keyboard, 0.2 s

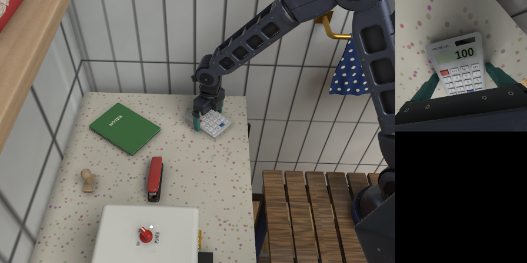R 43 1026 935, 0 100 0, 67 0 74, 110. Camera 1042, 0 76 65, 100 -1 0

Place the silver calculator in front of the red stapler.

> x40
